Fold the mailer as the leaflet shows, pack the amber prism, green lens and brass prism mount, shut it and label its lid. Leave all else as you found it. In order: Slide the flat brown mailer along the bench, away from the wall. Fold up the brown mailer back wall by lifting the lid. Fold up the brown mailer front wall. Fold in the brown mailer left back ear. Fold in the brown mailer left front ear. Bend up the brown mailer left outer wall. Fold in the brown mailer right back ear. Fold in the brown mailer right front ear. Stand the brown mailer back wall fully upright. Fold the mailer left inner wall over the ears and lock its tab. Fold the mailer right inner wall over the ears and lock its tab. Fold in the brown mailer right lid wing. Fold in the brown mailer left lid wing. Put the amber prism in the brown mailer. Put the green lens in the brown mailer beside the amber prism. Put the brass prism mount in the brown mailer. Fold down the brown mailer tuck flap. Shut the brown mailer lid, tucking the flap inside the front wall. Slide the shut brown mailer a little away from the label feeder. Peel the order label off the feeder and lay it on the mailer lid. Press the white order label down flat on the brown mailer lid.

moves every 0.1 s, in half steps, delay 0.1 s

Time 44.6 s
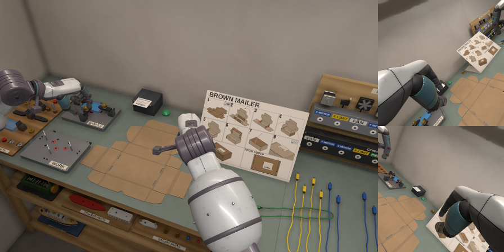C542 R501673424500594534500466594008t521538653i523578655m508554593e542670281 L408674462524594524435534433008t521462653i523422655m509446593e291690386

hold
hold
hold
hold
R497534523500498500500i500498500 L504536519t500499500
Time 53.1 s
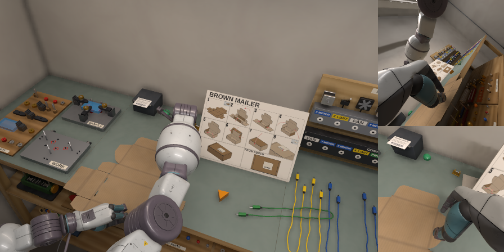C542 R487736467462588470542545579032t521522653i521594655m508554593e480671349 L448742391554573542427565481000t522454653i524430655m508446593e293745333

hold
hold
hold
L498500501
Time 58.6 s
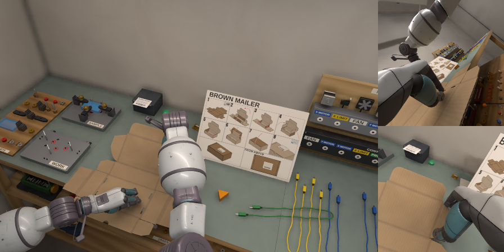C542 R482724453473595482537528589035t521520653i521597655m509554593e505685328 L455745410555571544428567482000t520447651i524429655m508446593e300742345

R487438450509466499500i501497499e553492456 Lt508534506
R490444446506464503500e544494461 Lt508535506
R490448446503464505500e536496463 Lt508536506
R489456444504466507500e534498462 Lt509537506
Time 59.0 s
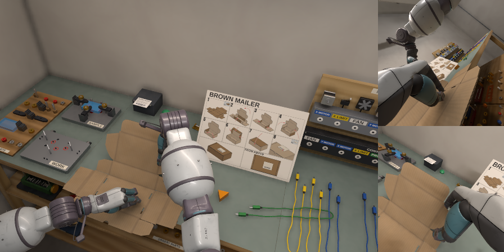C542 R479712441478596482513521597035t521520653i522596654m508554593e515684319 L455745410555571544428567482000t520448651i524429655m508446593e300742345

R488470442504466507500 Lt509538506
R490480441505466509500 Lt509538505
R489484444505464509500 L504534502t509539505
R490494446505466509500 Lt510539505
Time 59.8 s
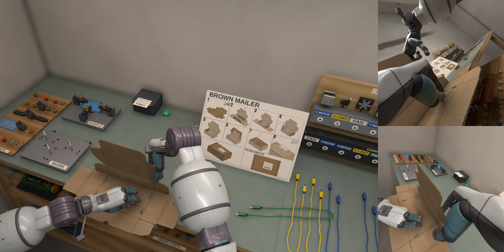C542 R473707416479596482463509593035t521520653i522596654m508554593e525690301 L455744411555571544428567482000t521450651i524430655m508446593e301742345

R490538467506468510500 Lt510540505
R491546475508468509500 L501534502t511541505
R490550483505468509500
R492554491502468508500e489518504
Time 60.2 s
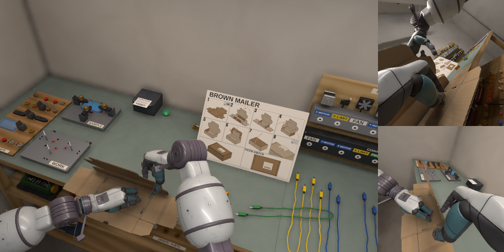C542 R471715409477596483442501582035t521520653i522595654m508554593e525697296 L455744411555571544428567482000t522451652i524430655m508446593e301742345

R494558501499466505500i500500501 L502534499
R498546504497474502500
R499524505 Lt510541505
Lt510541504
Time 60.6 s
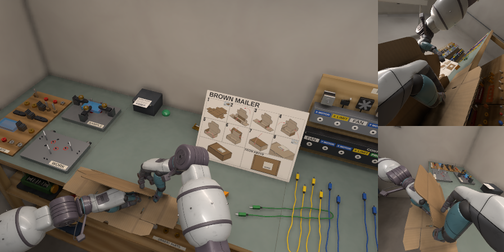C542 R470723409478595479429499570035t521520653i521596655m508554593e522699299 L455744411555571544428567482000t522451652i524430655m508446593e301742345

R502504503500500500500i500500499 L502532499t510542504
R516496521503498501500 Lt509541504
R537484548506496499500
R561480555509496499500 Lt508539505
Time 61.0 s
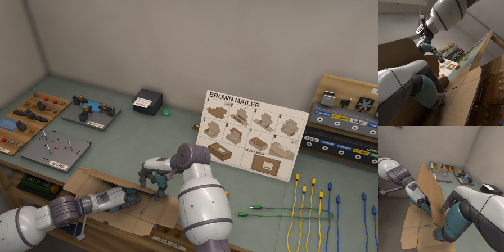C542 R473721413478596481428498569035t521520653i521597654m508554593e521697302 L455744411555571544428567482000t522452651i524430655m508446593e301742345

R581486541512498500500i500499500 Lt508538505
R596498510515500498500 Lt508537505
R596502479520496495500 Lt507537505
R562506448517490490500e541502431 Lt507536505
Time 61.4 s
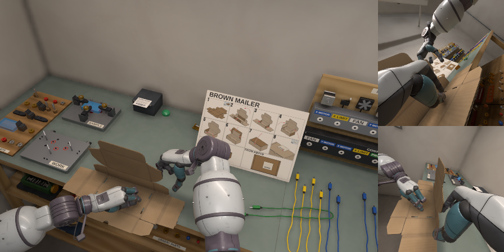C542 R491720416480597491426491567035t521520653i521596654m508554593e524695299 L455744411555571544428567482000t522452652i524430655m508446593e301742345

R512502424513484486500i500499500e540502422 L500534500t507536505
R484502436506486487500 Lt507535505
R488500470 L500532500
R496504498499498498500 Lt506534505
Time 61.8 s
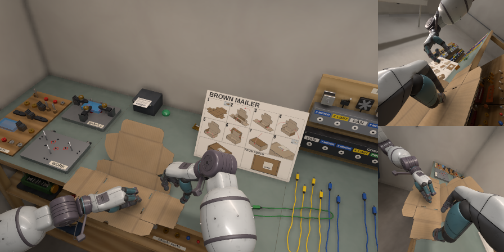C542 R492719404488599496421493560035t521520653i521596654m508554593e530696287 L455744411555571544428567482000t521452652i524430655m508446593e301742345

L500534500t506534505
Rt500501500 Lt506533505
R485504511t500504500i500497500 L500520500
R458508524501498497500t500505500i501495500 L501498502t505533505
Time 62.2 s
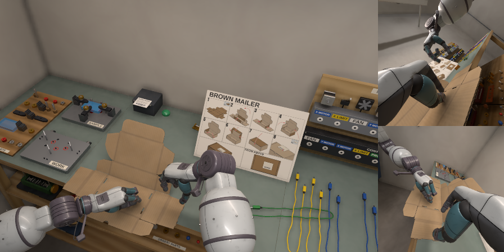C542 R491720405488599496420493560034t521521653i521595654m508554593e529696288 L455744411555571544428567482000t521452652i524430655m508446593e301742345

R438510533501496495500t500505500 L500478500
R432508534501496495500t500505500i501496501 L497466499i500498500
R431508533501496495500t500503499i500497500 L483464494t502523501i500495500
R433510532503496494500t501512498i501488498m500500497 L463466484498498501500t500516500i499492500
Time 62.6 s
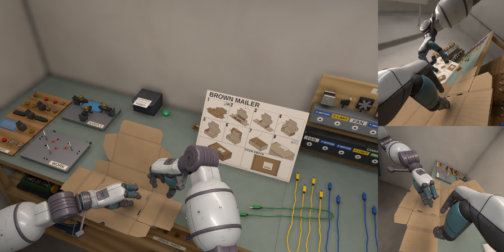C542 R478721412492600497418496558025t522527653i522590655m509554593e524698296 L454737411554572543427566481024t526481656i524428655m508446593e300740348

R435510531503496494500t500501500i500497500m500500501 L446476478496490500500t497495499i499490500
R432510530501496495500t500506499i501492499m500500499e474500540 L438492476488478500500t496487498i498489500
R433508532501496495500t499495501i499505501m500500502 L433502476487470501500t497488497i499489499
R435508531503496494500 L432504477485466502500t498494498
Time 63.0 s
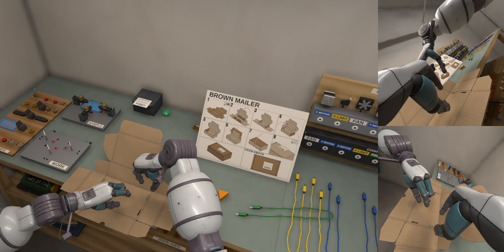C542 R464723419497600498417499555016t522532652i523583654m509554592e518698305 L442734406548575545431564467023t522475655i523416655m509446593e295745336

R443522526 L430504478485466502500i499496500
R458538519502498496500 L430504478484466500500
R476560511 L430506478485464502500
R490576503 L433504479485464502500
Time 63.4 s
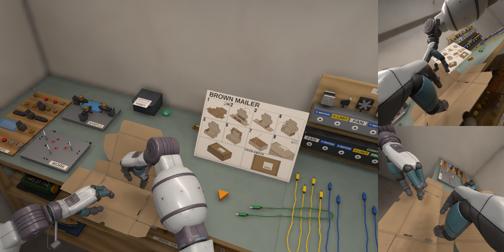C542 R455730423500600499416500554023t521528653i522588655m509554593e513701310 L426734402537581546441559444024t521473654i522411655m509446593e297753317

R499578498 L433504479485466502500
R502562499 L431504480485466502500
R500538500 L447504484489474501500
L474504492495486503500
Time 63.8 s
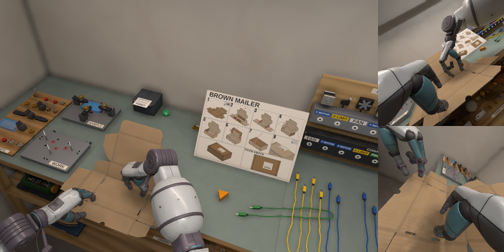C542 R454743423500600499416500554023t521528653i522588655m509554593e511706308 L413735398527585545455552427024t521473654i522411655m509446593e300758302

R500504500
hold
hold
hold
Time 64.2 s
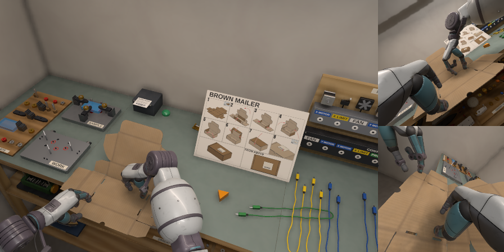C542 R455743423500600499416500554023t521528653i522588655m509554593e511707307 L412735398525586545456551426024t521473654i522411655m509446593e301758302

hold
R499500498 L503502498
L503502498
hold
hold
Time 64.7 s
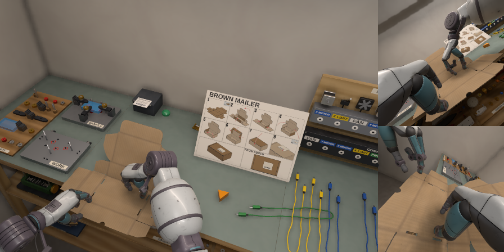C542 R454743423500600499416500554023t521528653i522588655m509554593e511707307 L412735397525586545456551426024t521473654i522411655m509446593e301758301

hold
R500504500
R500510500
R500514500 L500500500
R500514500
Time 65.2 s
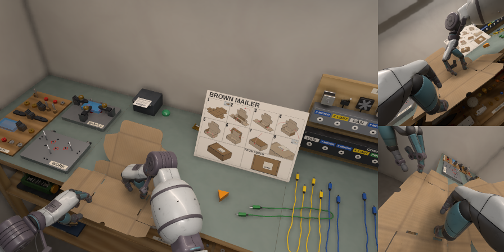C542 R454744423499600500416500554023t521528653i522588655m509554593e511707307 L412735397525586545456551426024t521473654i522411655m509446593e301758302

R501520497
R502524499
R502526499i500501500
hold
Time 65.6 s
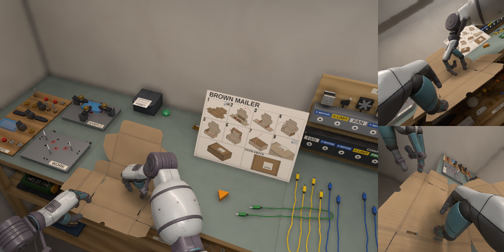C542 R454744423500600500416500554023t521528653i522588654m509554593e510707307 L412735397525586545456551426024t521473654i522411655m509446593e301758301

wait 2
Rt501499500i500501501 L494532506501502497500e476496486
R502530499 L487560510e458492471
L487566517501502497500
L495550524502502496500
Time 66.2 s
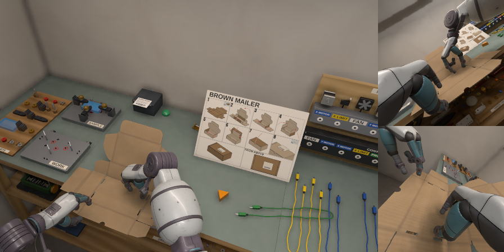C542 R454744423499600500416499554024t521527653i522588655m509554593e510707307 L410743398526585545456552427024t521473654i522411655m509446593e295757297

Ri500502501 L505528534
Ri500503501 L513508539500500500500
Rt501500501 L510498529
L505496513
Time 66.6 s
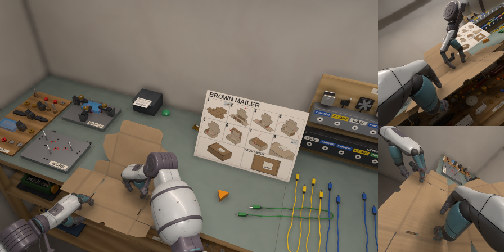C542 R454744423499600501416499554024t521527653i522588655m509554593e510707307 L411748404528585545456553428026t521475654i522411655m509446593e296757300

R501532497i499503500 L501474506495500503500t500497499
L503452510488500507500t500496499
L509444520481500511500
L515448530474500515500t500495499
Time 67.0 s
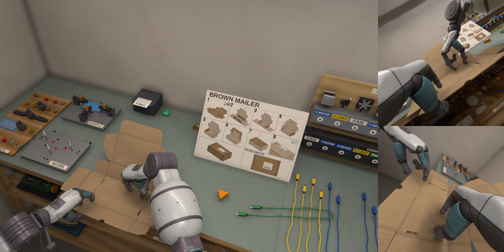C542 R454744423500600500416500554023t521528653i522588654m509554593e510707307 L412742405525588541455548425027t522476654i522411655m509446593e300756310

L517458538473500518500t500494499
R502530499i499503501 L519466542471500519500
L521476548470500517500t500493499e563468609
L523482556472500516500t500492499e564464604
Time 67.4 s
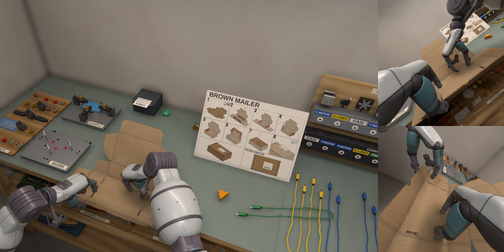C542 R454744423500600500416500554023t521528653i522588655m509554593e510707307 L415735412514596523450527418027t521476653i522411655m509446593e312751333

Rt501498500 L525494560474500515500
L527504559476500514500t500491499
L523514552483500510500
L517520541490500506500t501491499
